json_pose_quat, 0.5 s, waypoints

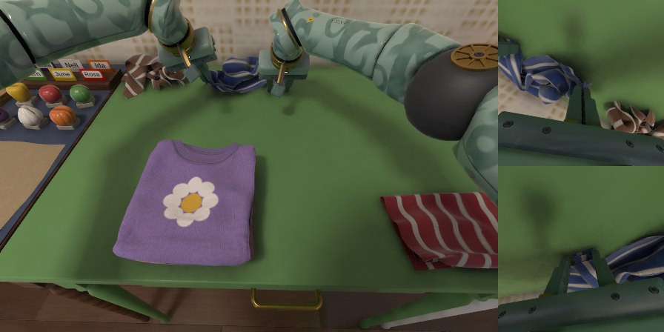R 810 -78 818, 49 0 -87, 0 100 0, 36. L 788 109 862, 50 -21 -84, -3 97 -26, 2. Base. Head 0 50. Camera 245 0 1159, 64 0 -77, 0 -100 0
{"right": {"position": [0.810, -0.078, 0.818], "rotation": [0.254, -0.001, 0.967, 0.001], "gripper": 0.036}, "left": {"position": [0.788, 0.109, 0.862], "rotation": [0.253, -0.049, 0.959, -0.122], "gripper": 0.002}, "base": [0.000, 0.000, 0.000], "head": [0.001, 0.873]}

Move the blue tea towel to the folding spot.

{"right": {"position": [0.811, -0.078, 0.813]}, "left": {"rotation": [0.250, -0.047, 0.960, -0.119], "gripper": 0.000}, "head": [0.011, 0.868]}
